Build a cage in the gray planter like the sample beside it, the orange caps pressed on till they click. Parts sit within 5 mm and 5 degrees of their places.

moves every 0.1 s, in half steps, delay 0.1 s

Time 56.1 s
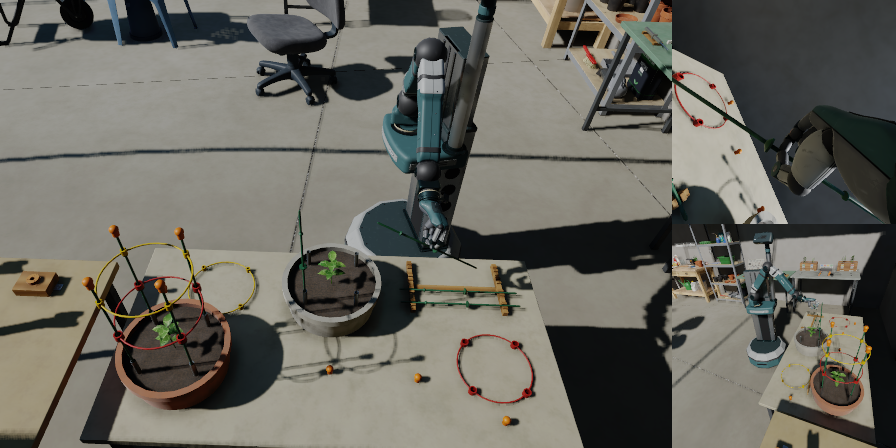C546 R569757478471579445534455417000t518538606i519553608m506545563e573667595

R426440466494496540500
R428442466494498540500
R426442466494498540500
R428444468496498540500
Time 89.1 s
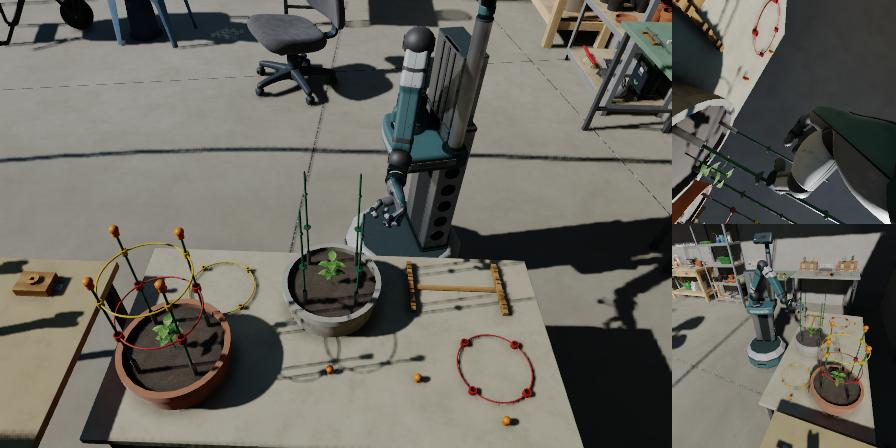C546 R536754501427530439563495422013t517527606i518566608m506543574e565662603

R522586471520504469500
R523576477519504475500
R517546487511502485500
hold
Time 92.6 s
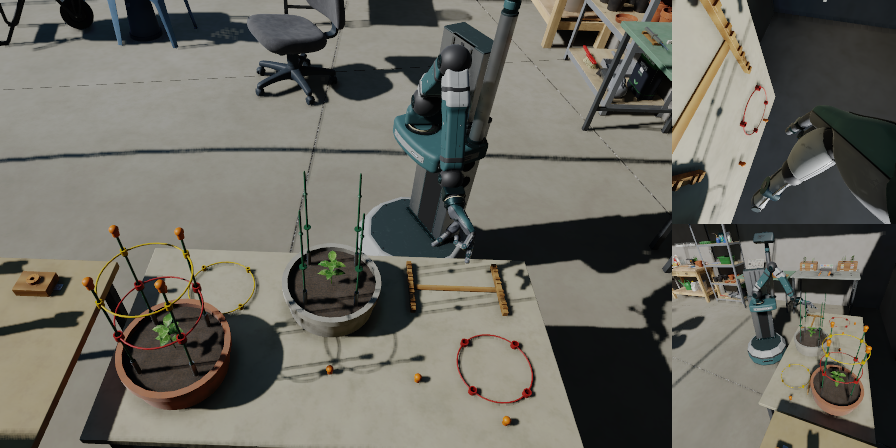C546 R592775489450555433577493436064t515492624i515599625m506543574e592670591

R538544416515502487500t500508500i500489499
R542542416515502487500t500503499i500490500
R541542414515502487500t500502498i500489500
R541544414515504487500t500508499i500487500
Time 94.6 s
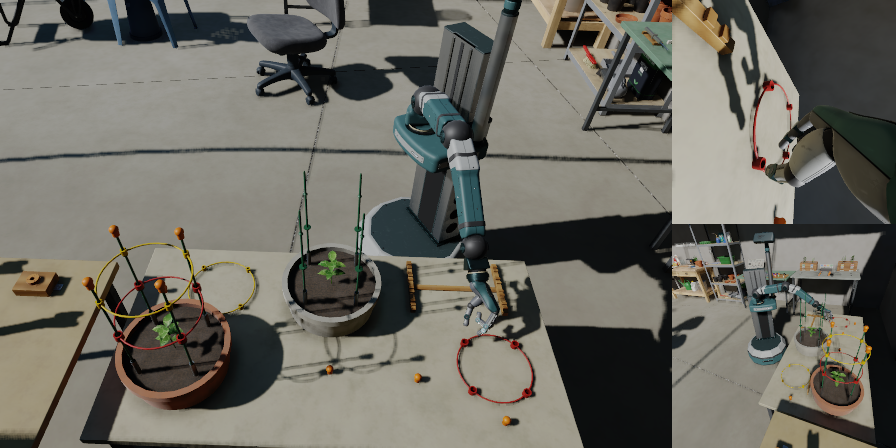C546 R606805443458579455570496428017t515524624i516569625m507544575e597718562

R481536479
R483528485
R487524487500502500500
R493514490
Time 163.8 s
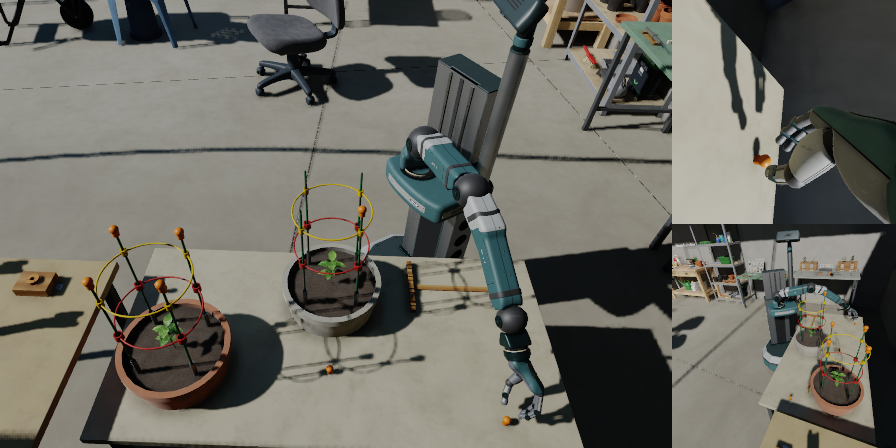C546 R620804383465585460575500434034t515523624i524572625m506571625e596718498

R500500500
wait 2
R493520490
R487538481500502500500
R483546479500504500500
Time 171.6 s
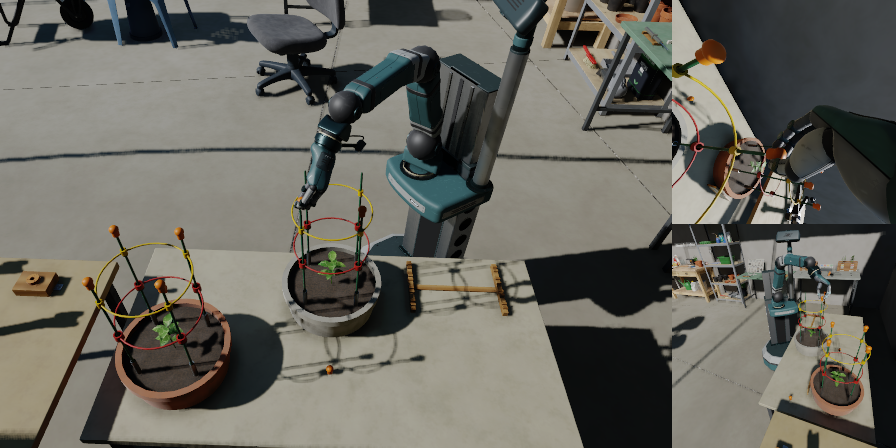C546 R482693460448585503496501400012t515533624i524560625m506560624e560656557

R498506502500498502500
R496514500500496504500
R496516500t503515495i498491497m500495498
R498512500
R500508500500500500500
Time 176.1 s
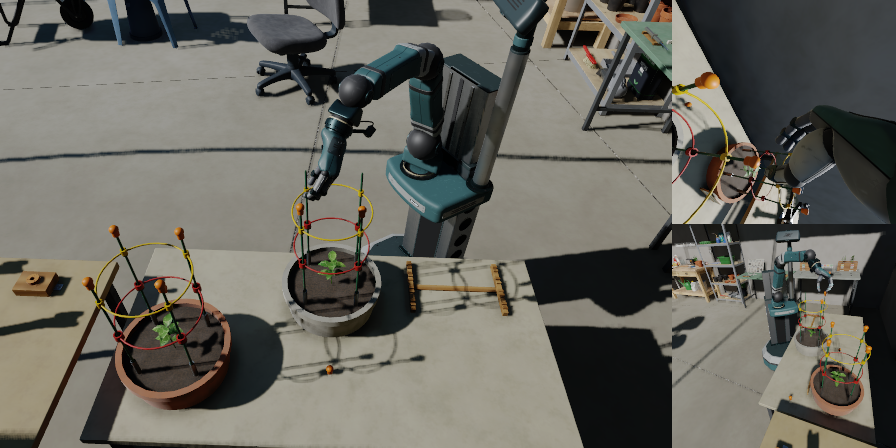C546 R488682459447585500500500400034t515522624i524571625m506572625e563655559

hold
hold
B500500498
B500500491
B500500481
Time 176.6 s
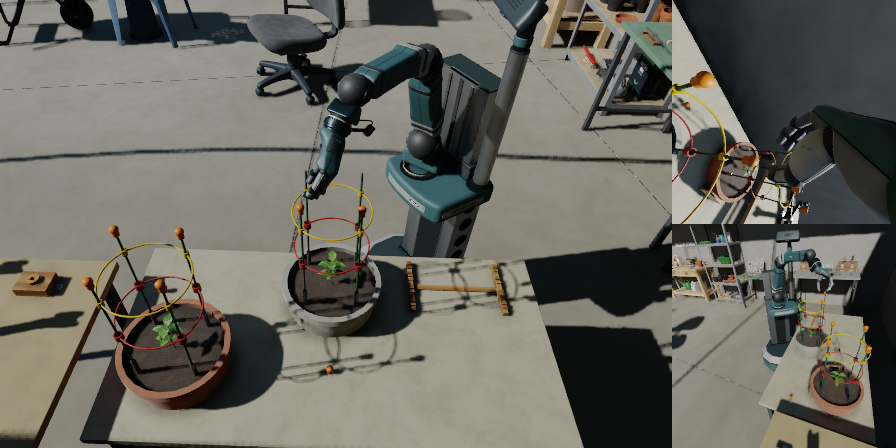C546 R487682460447585500499500400034t515522624i524571625m506572625e562655559

B500500471
R498500502 B500500461
B500500452
R498500502 B500500443
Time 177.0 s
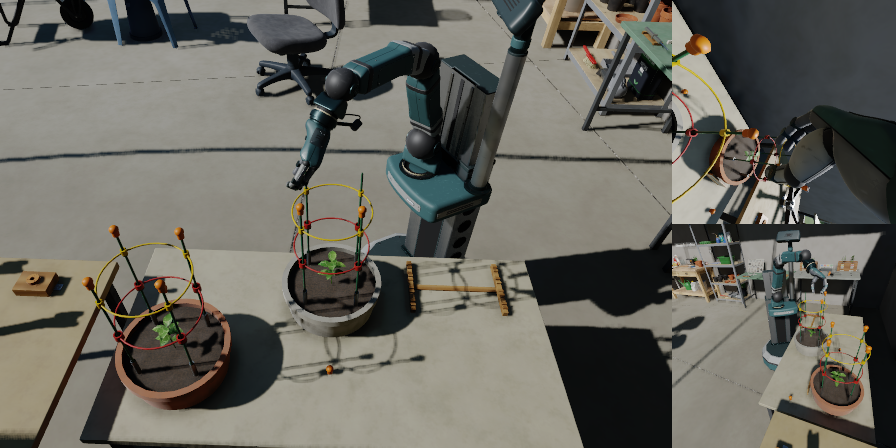C546 R476682469447585505490500400034t515522624i524571625m506572625e560655561

R498500502 B500500436
B500500429
B500500424
B500500420
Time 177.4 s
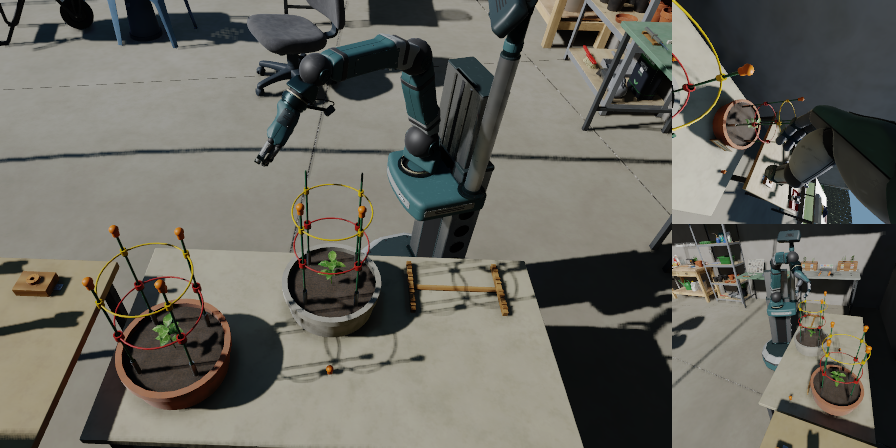C546 R456682493449585515472500404034t515522624i524571625m506572625e556655567

B500500417
R498498502 B500500415
B500500414
B500500414
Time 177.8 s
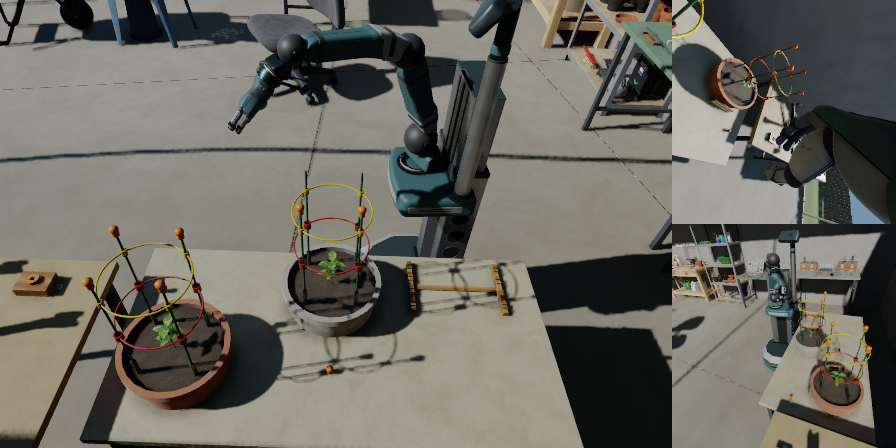C546 R438682527454585527450500414034t515522624i524571625m506572625e553655575

R500500500500500500500 B500500415
B500500418
B500500423
B500500428
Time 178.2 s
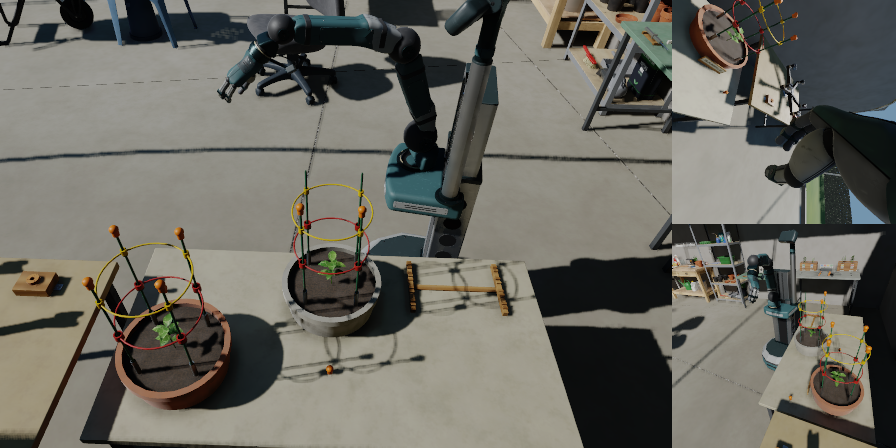C546 R428682565462585537431500428034t515522624i524571625m506572625e551655584

R502500500 B500500435
B500500442
B500500450
B500500459
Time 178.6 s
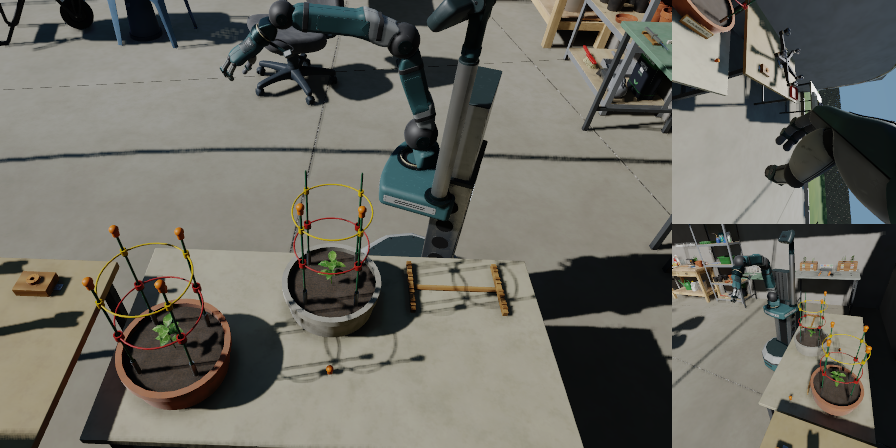C546 R427682594469585543419500441034t515522624i524571625m506572625e551655591

R500500500 B500500469
R500500498 B500500479
B500500489
R500498498 B504500498
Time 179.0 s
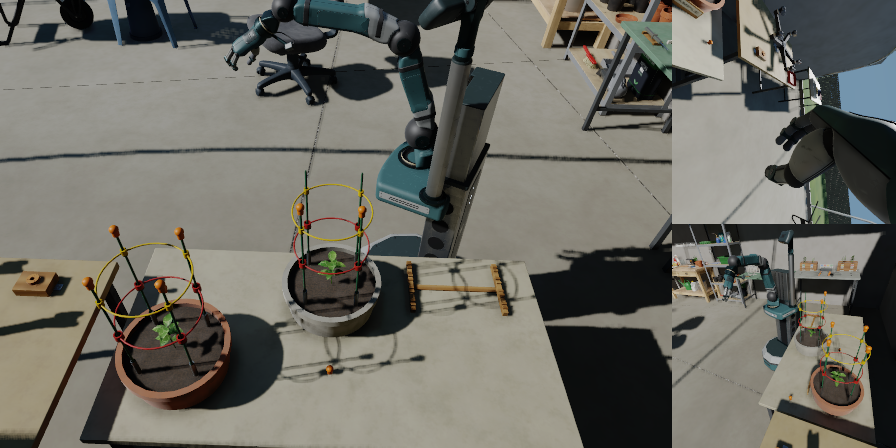C546 R428682607472585545414500448034t515522624i524571625m506572625e552655595

B513500506
B527500513
B540501519
B551501523
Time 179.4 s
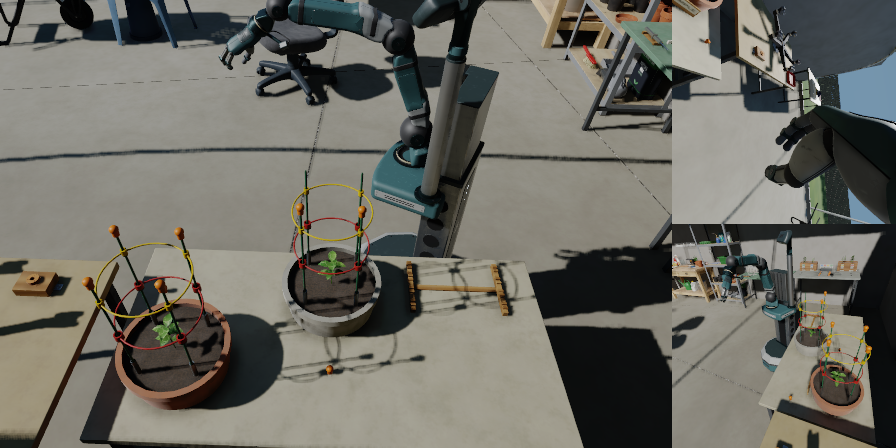C546 R422682607471585545415500447034t515522624i524571625m506572625e547655597

R498502500 B559501526
B564502528
R498502500 B567502531
B566502529
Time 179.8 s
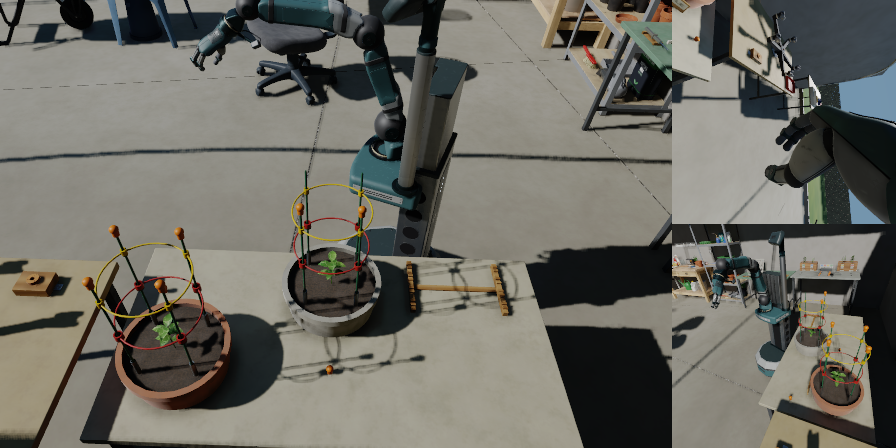C546 R398682605468585542420500440034t515522624i524571625m506572625e526655604

R500500498500500500500 B563502527
R500500500 B556502525
B547501520
B535501514
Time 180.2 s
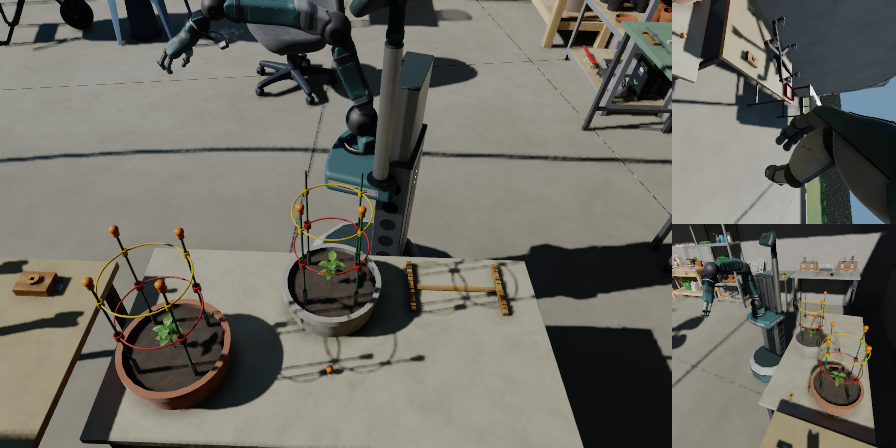C546 R375683600465585540425500434034t515522624i524571625m506572625e501655610

R502498502 B522500509
B509500504
hold
hold
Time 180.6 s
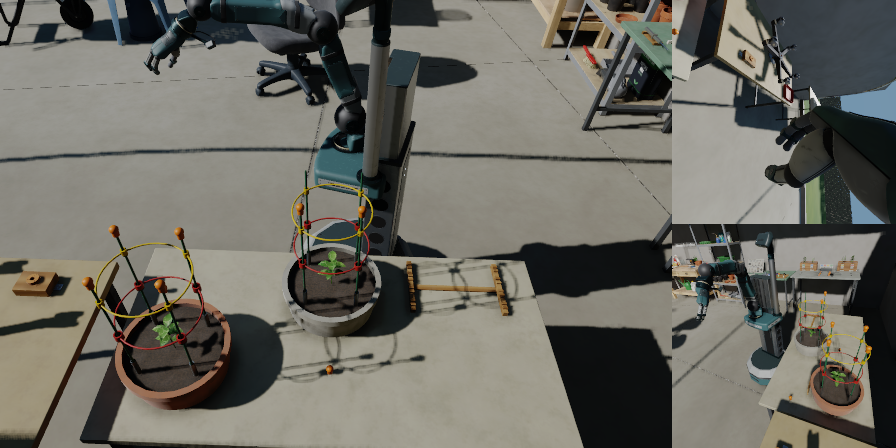C546 R367683600464585539426500433034t515522624i524571625m506572625e491655612

hold
hold
hold
R502504496
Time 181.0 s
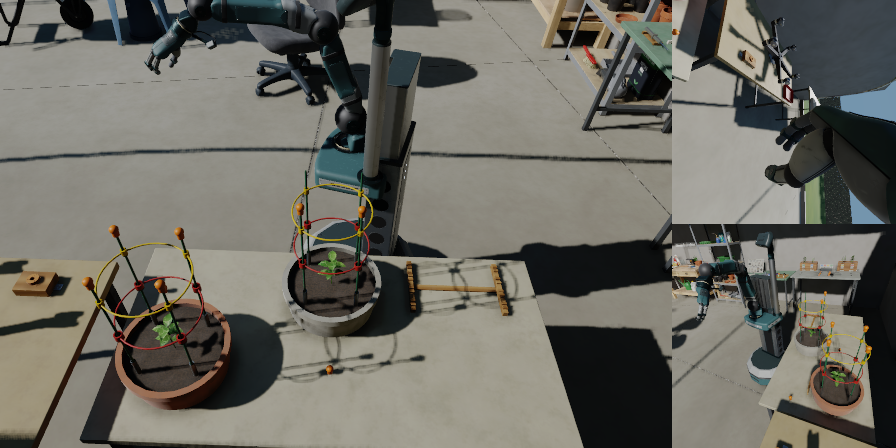C546 R368682600464585539426500433034t515522624i524571625m506572625e492655612

R502528472500494500500
R505554446500490500500
R506572426500486500500
R508578417500484500500
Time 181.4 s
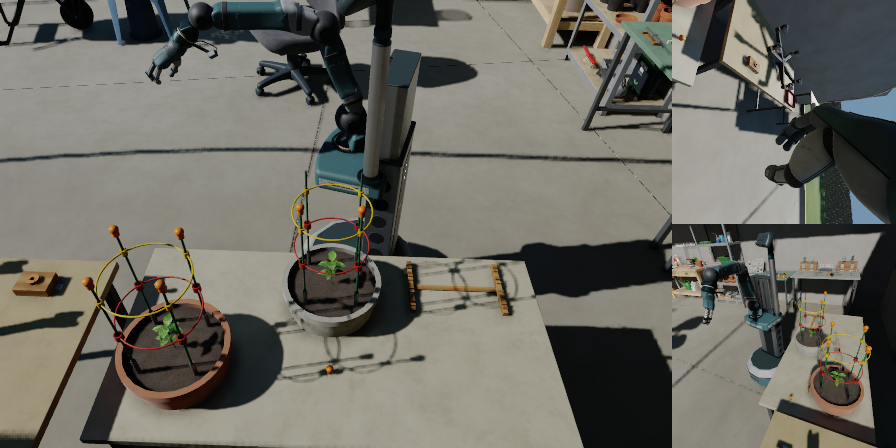C546 R368690592462585537429500429034t515522624i524571625m506572625e492655611

R507580413500484500500
R509580411500484500500
R509578411500484500500
R511578411500484500500
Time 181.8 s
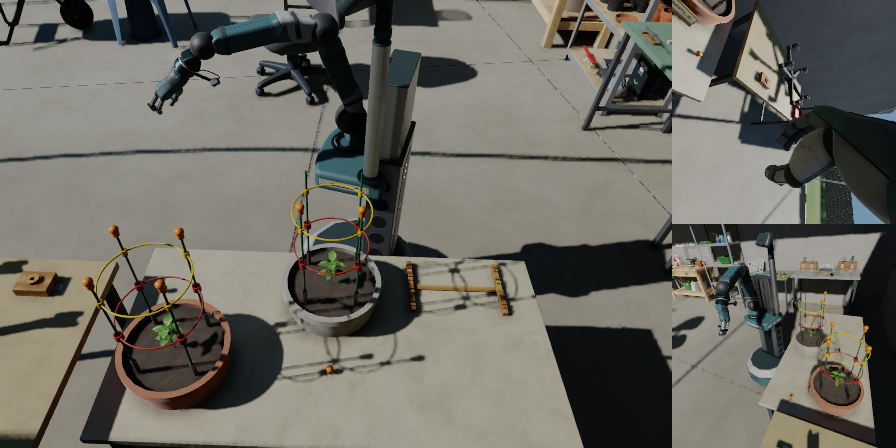C546 R369706575458585533438500421034t515522624i524571625m506572625e492655608

R511578411500484500500
R511578411500484500500
R511578411500484500500
R511578411498486500500
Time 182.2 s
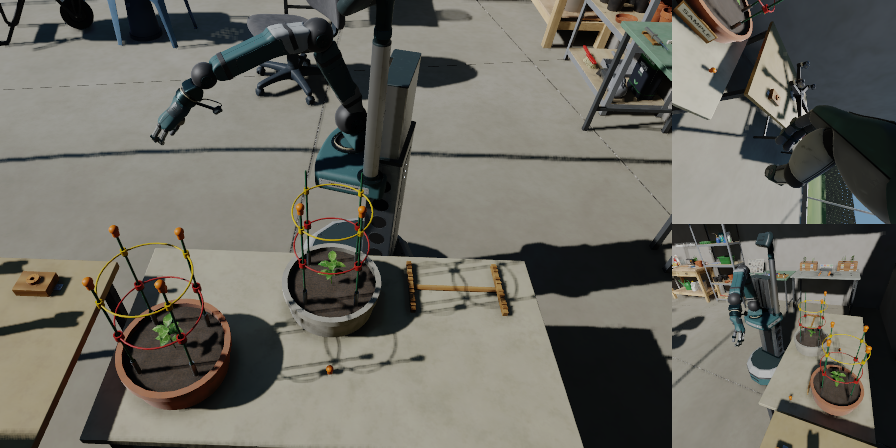C546 R371722558455585528447500415034t515522624i524571625m506572625e488657604

R511578413498486500500
R511576413500486500500
R511576411500486500500
R511578411500486500500
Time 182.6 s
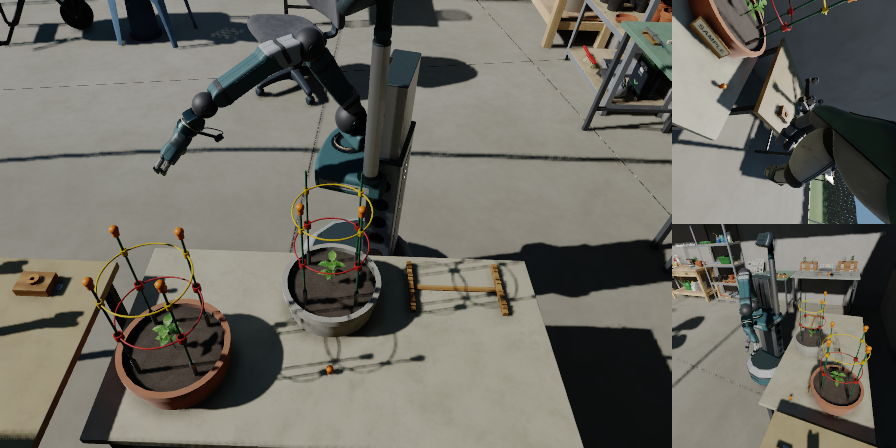C546 R372738541452585524456500410034t515522624i524571625m506572625e481661597

R511578411500486500500
R511578413500486500500
R511576413498488500500
R511578413498488500500
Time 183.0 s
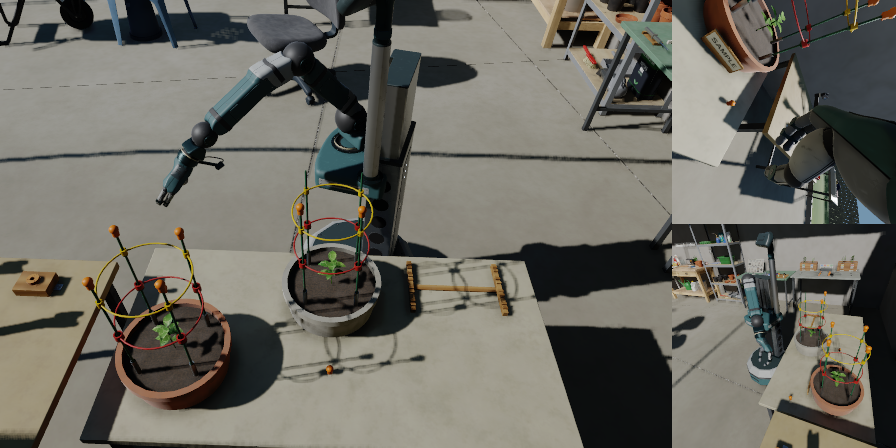C546 R374754523451585519465501406034t515522624i524571625m506572625e474668587

R511578413498488502500
R511580413500488502500
R511580413500488500500
R509580415500488500500
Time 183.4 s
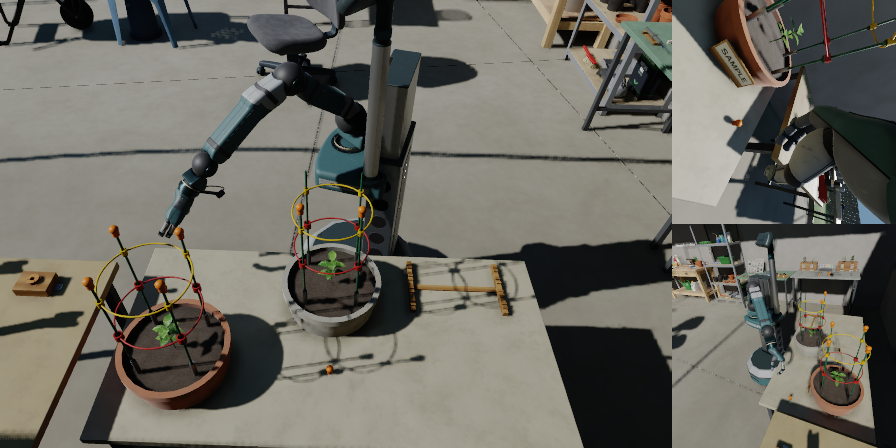C546 R375770505449585515473500404034t515522624i524571625m506572625e467679576

R507580415498490500500
R506580418498490500500
R504584420500490500500
R500586424500492500500
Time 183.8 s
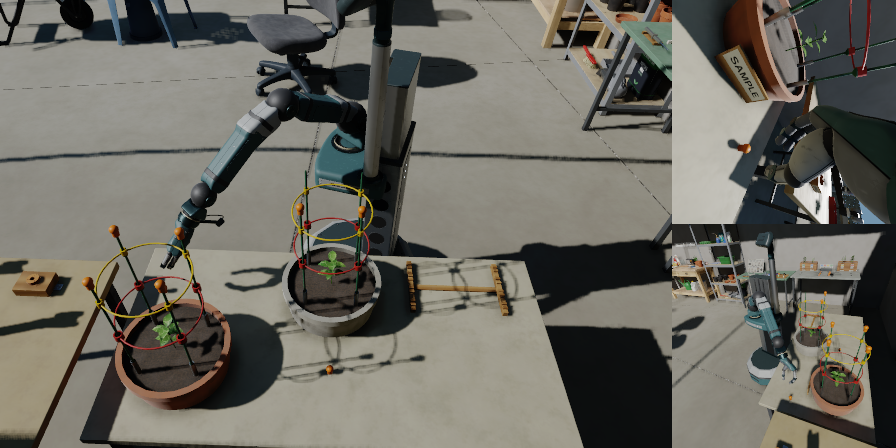C546 R376787488449585511480501402034t515522624i524571625m506572625e462694565

R493584438498494502500
R490574454
R491546474
R495518488
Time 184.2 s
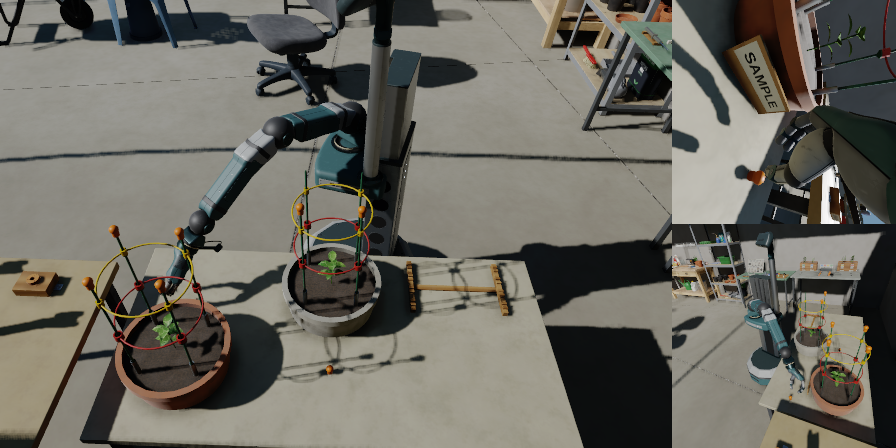C546 R375803477448585509483500401034t515522624i524571625m506572625e459713557

hold
R500498500500500500500
hold
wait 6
R487508519500504500500
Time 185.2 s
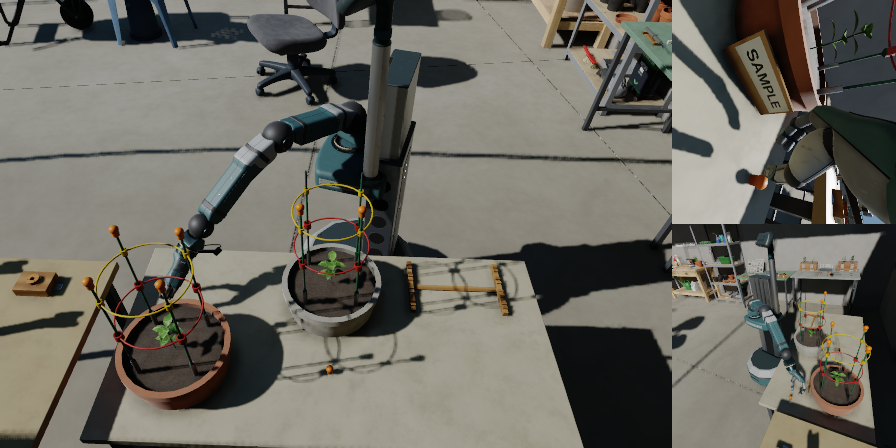C546 R374804476448585509483500401034t515522624i524571625m506572625e458717556

R474518537500506500500
R468528540500506500500
R471532528500506500500
R475532515
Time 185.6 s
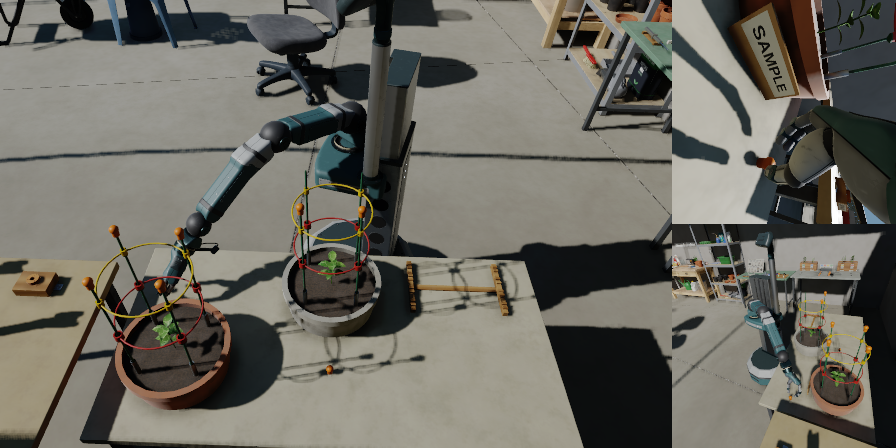C546 R369808482448585511480500402034t515522624i524571625m506572625e456718558

R478528509
R490518505
hold
R500498500498500500500
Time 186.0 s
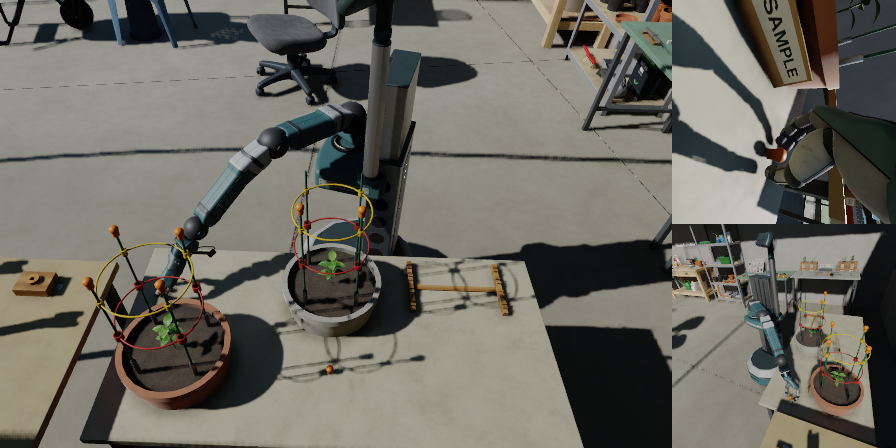C546 R366813484448585512478500402034t515522624i524571625m506572625e454724559

Rt500505500i500496500m500495500
R500500500500500500500
Rt500505500i500496500m500495500
Rt500505500i500495500m500495500
R500498500t500504500m500495500
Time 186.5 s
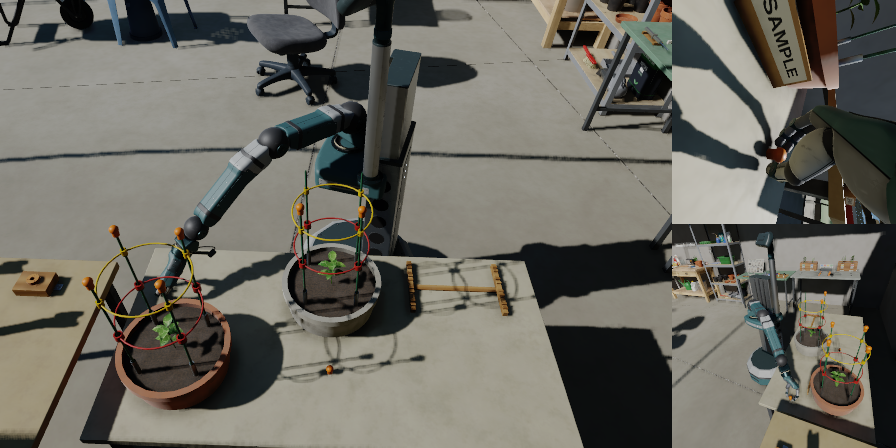C546 R366813484448585512478500402025t516527624i524567625m506567625e454724559

Rt500504500i500495500m500495500
Rt500504500i500495500m500495500
Rt499504500i500495500m500495500
Rt499500500i500495500m500500499
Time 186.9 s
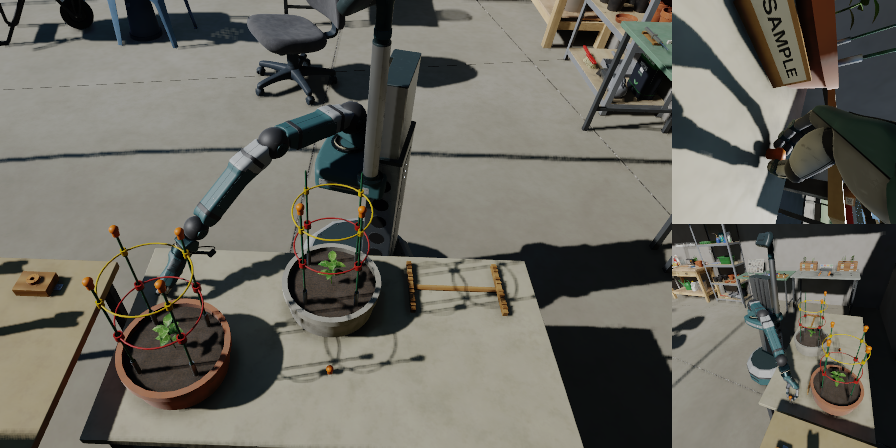C546 R366813484448585512478500402016t516531625i524562625m506562626e454724559

Rt500506498i500498499m500498498
Rt501513496i499497498m500495497
Rt502518494i499495497m500493497
R500496500t502514496i499495498m500494498
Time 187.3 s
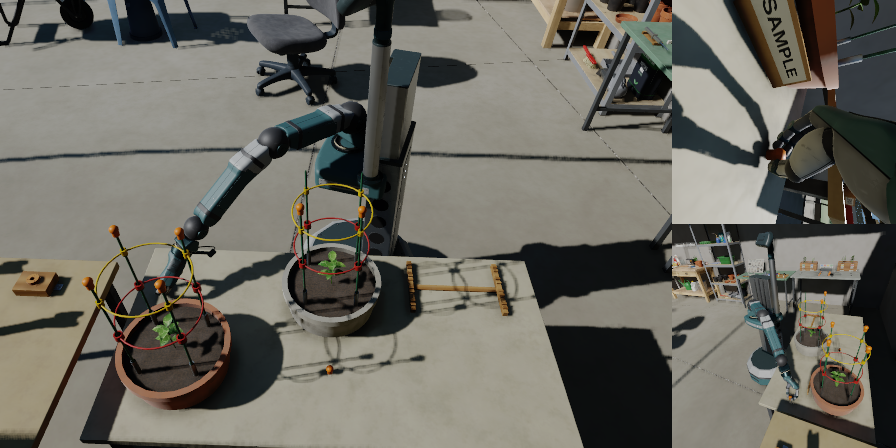C546 R366813484448585512478500402014t515532624i524560625m506561625e454724559

R500474500i499494498m499493498
R500452500
R500440500i499493498
R500446502
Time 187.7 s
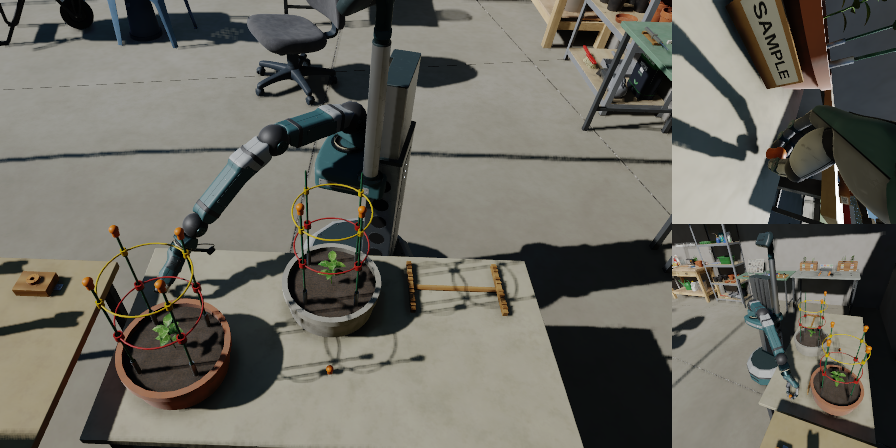C546 R366808484448585512478500402013t516533624i524561625m506560625e454721559

R500464500t501514495
R500484502
Ri498493498
Rm500493497
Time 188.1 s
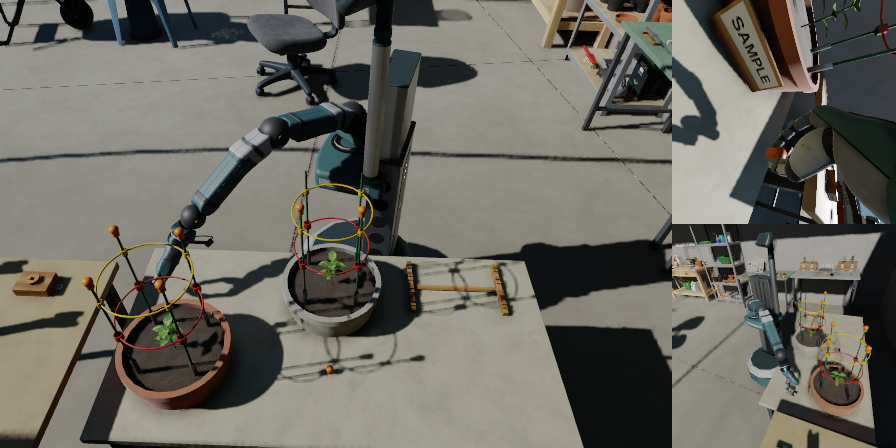C546 R366800484448585512478500402012t516533624i524560625m506560625e455715560

R500500500
hold
hold
hold
R515464509
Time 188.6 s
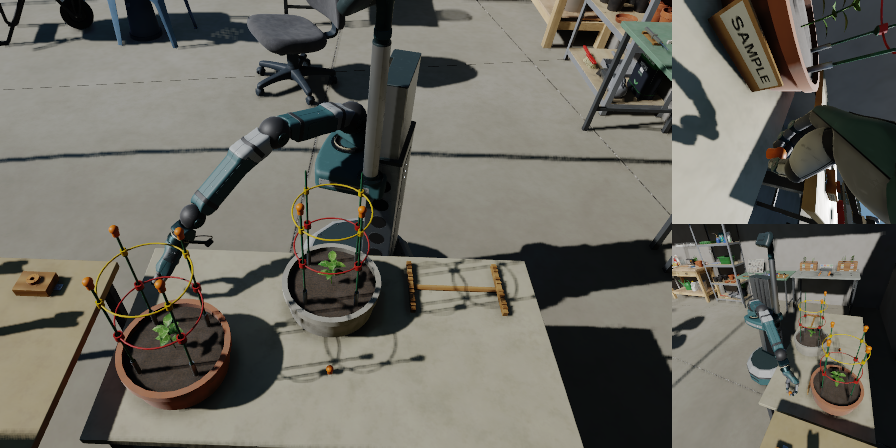C546 R366800484448585512478500402012t516533624i524561625m506560625e455715560

R533430520
R554410531498498502500
R568418536498496502500
R578424538
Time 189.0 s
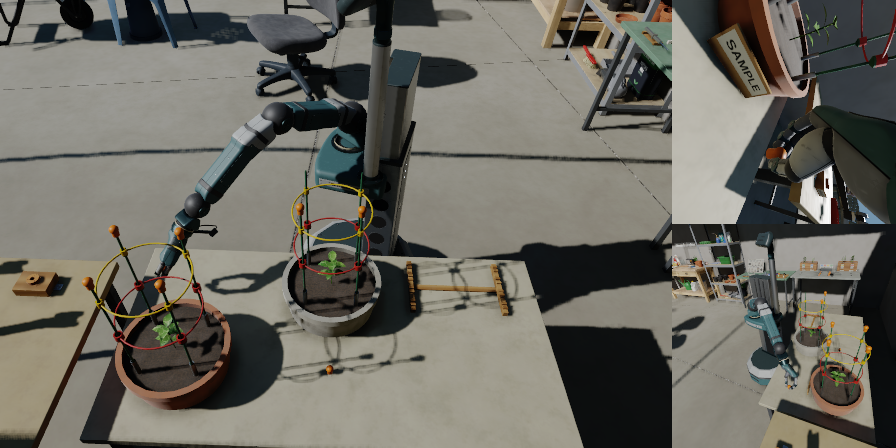C546 R372789487448584511479499402012t516533624i524561625m506560625e459701563

R584424538500496500500
R588428533500494500500
R590428529500492500500
R591430525500492500500
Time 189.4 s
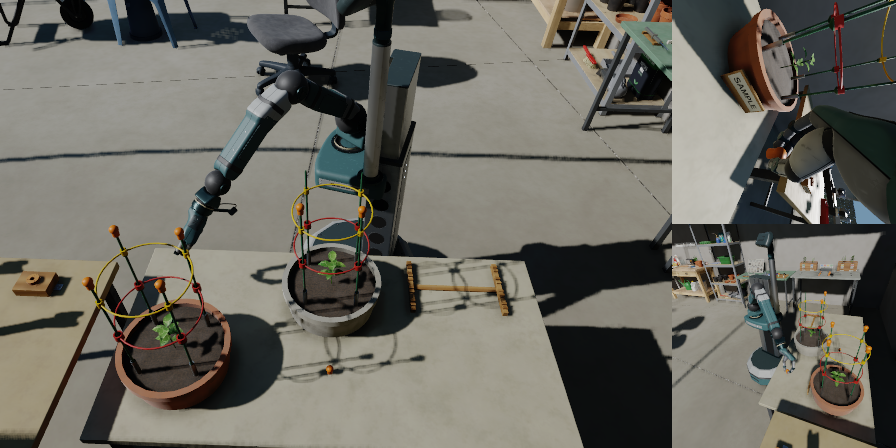C546 R389774494446584508482498402012t516533624i524561625m506560625e471680571

R589430521500492498500
R591430515500490498500
R593428511500490498500
R593426507500488498500
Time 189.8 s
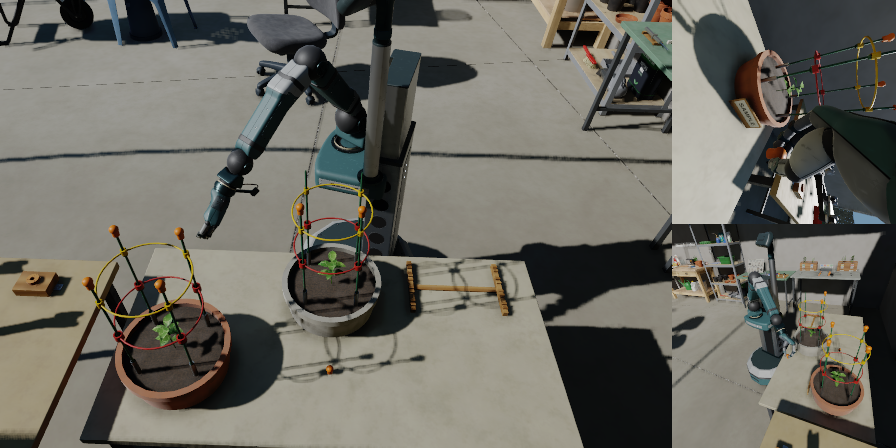C546 R407760498445584504488497401012t516533624i524561625m506560625e485666580

R592426503502488498500
R590426499502486498500
R592424497502486498500t500514496
R592422493500486498500
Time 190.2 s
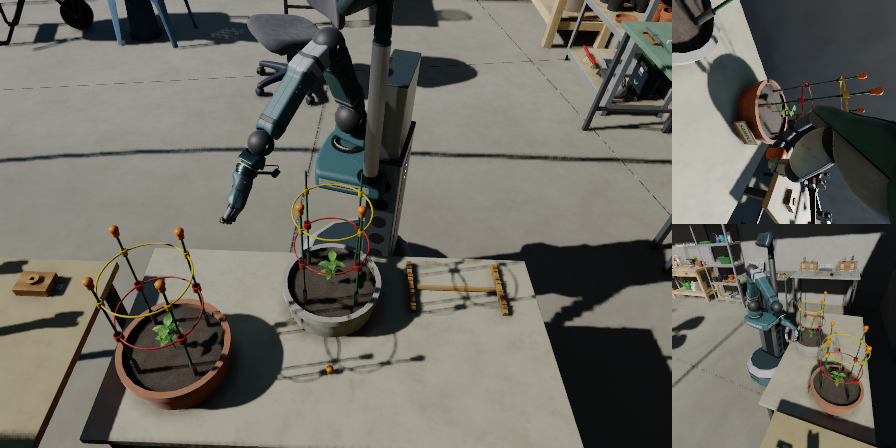C546 R426745499446584500497498400012t516533624i524561625m506560625e498657590

R590422491500486498500
R588422489502484498500
R588420489502484498500
R587418487502484498500
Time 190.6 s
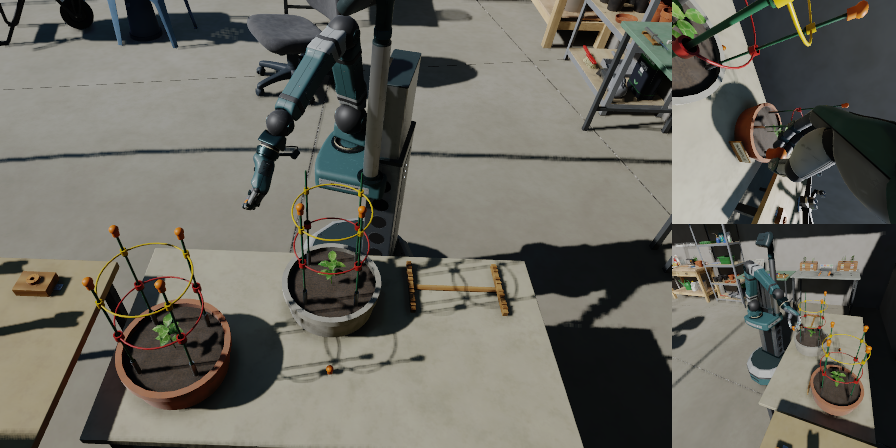C546 R443729498447584494508498400013t516533624i524560625m506560625e508653601

R587418487502484498500
R587418487502482498500
R588418489502482498500
R586418493502482498500
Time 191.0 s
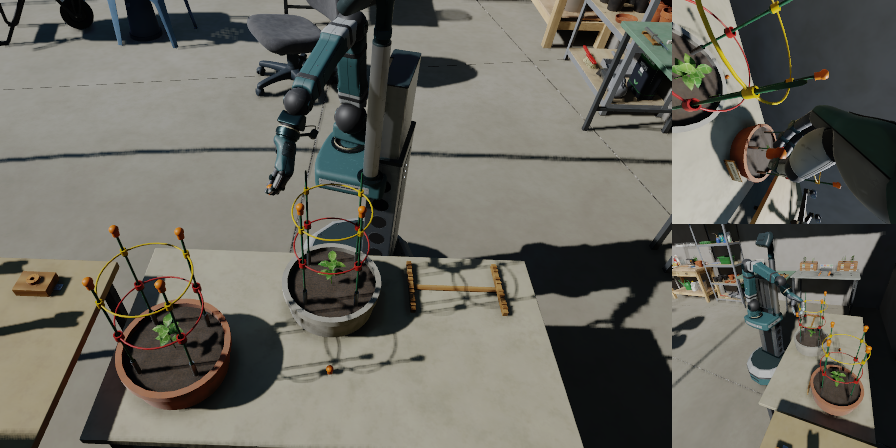C546 R461713495448585489519499402013t516533624i524560625m506560625e514652609

R584420497502482498500
R574436500502484498500
R562456503502488498500
R542474504502492498500
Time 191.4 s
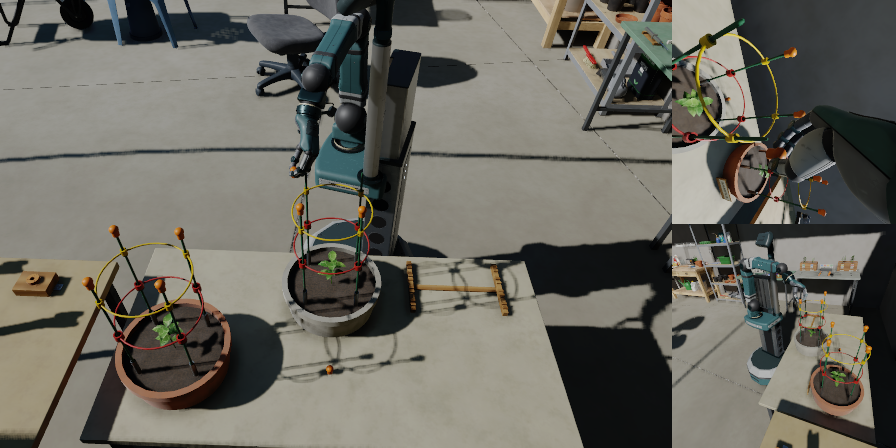C546 R477697495450585484531500405013t516533624i524560625m506560625e516651614

R526486503500494500500
R514494501
R508498500
R504498500
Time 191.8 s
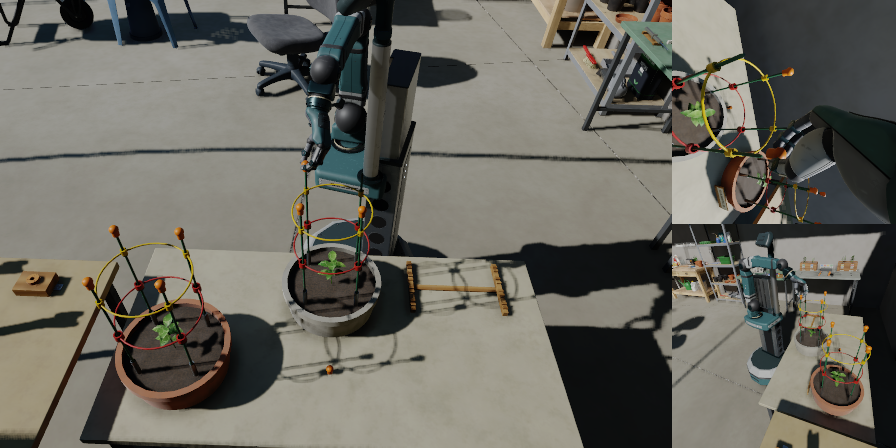C546 R483694495451586482535501406013t516533624i524560625m506560625e517651616

hold
hold
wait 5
R498508506502498502500
R497514512
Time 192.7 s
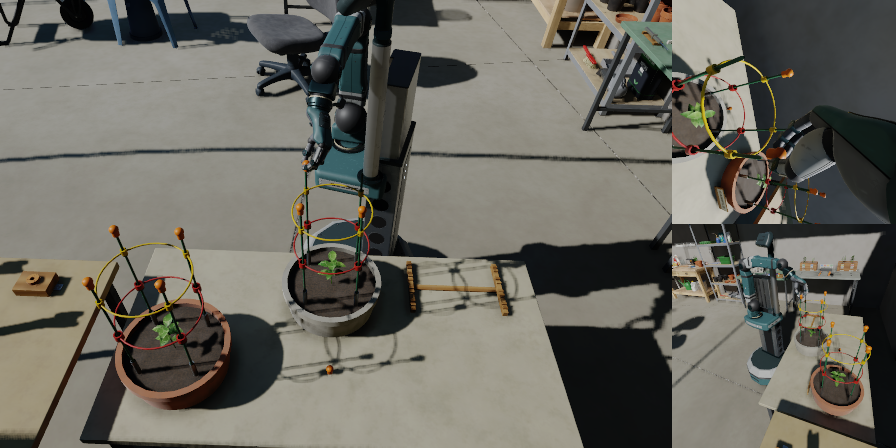C546 R483693495452586482535500406013t516533624i524560625m506560625e517651616

R497514510
R498512506500500502500
R498508502
R500508502
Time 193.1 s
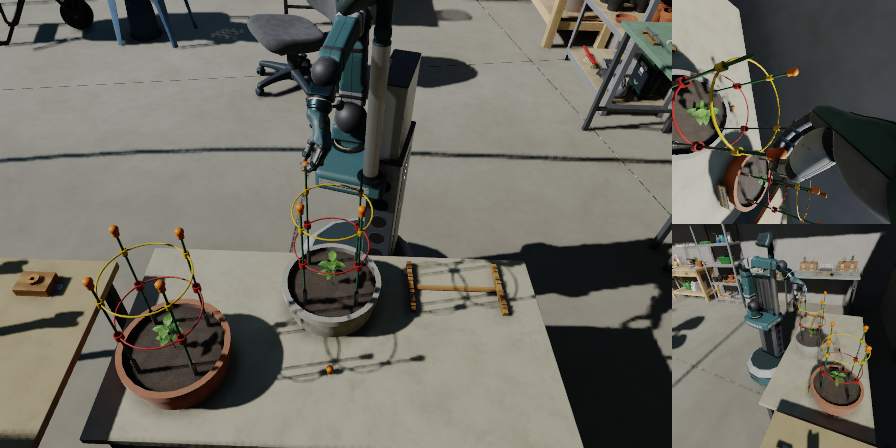C546 R483696497450585482536501407012t515533624i523560625m506560625e517651617

hold
hold
hold
R498500500
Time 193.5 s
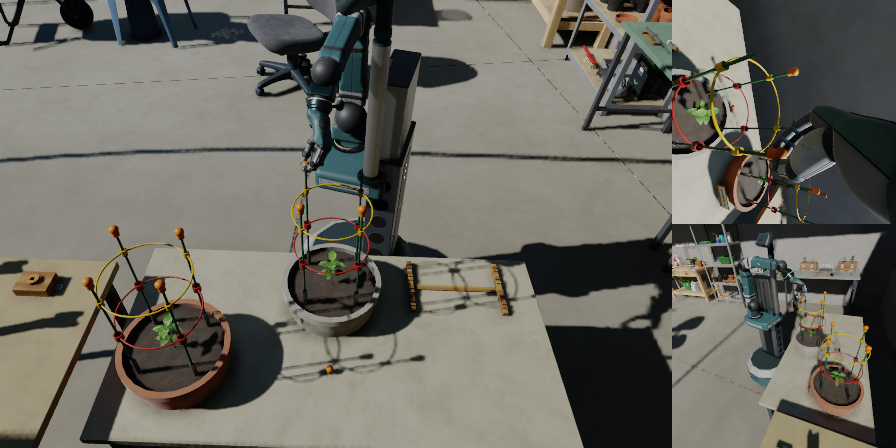C546 R483696497450585482536501407012t515533624i523560625m506560625e517651618

R498494500
R500492500
R500492500500500500500
hold
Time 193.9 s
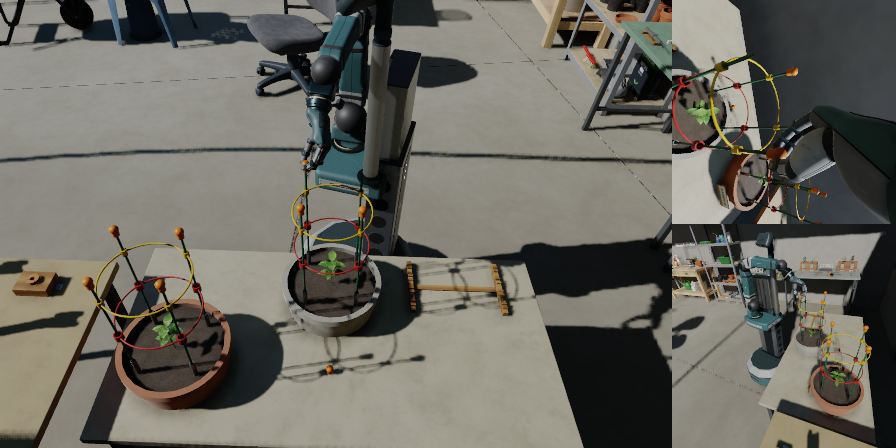C546 R483695497450585482536502407012t515533624i523560625m506560625e517651618

R500498500
hold
hold
R500504498496500500500
R500506498494502500500
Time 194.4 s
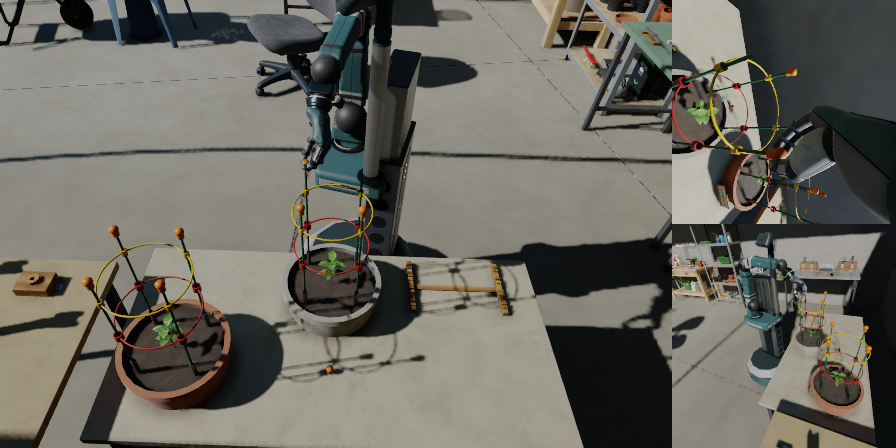C546 R483694497450585482536502407012t515533624i523560625m506560625e517651618

R500508500
R500510500498500500500
R500508500
R500504500
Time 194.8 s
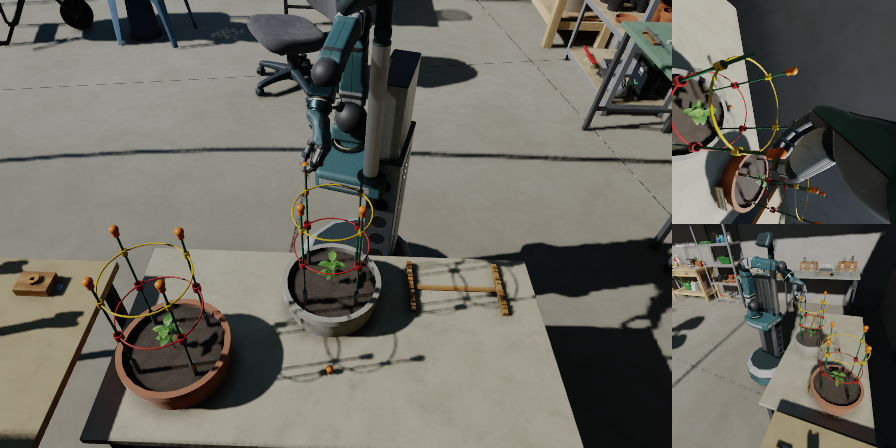C546 R483696496450584480536499407012t515533624i523560625m506560625e517651618

hold
R500502500
hold
hold
hold
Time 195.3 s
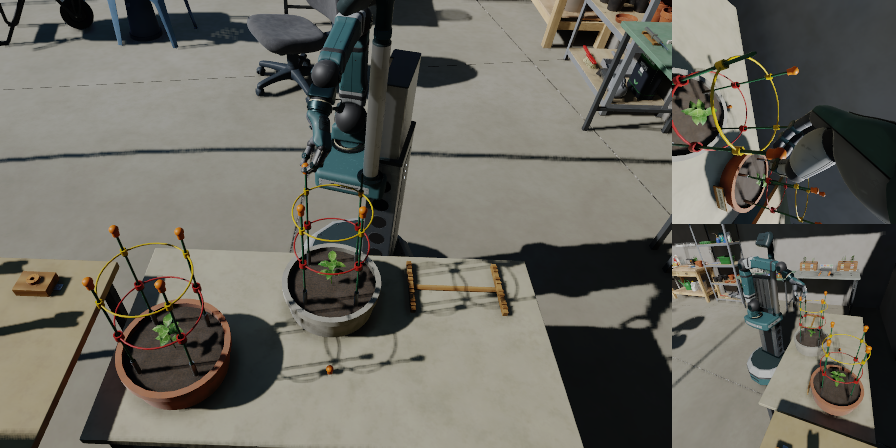C546 R483697496450584480536499407012t515533624i523560625m506560625e517651619

R500506500t502516495i499491497m500492497
R500510500
R500512500
R500508500
R500506500
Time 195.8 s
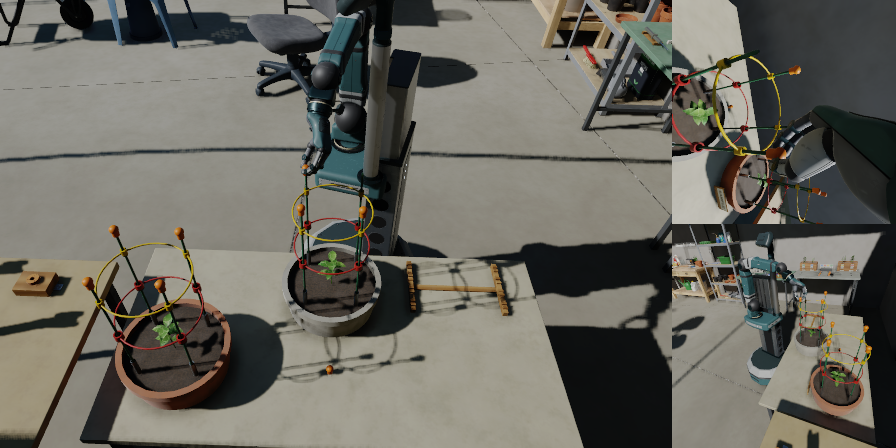C546 R483698496450584480536499407012t515533624i524560625m506560625e517651618

hold
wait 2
R500498500
R500492500
R500488500
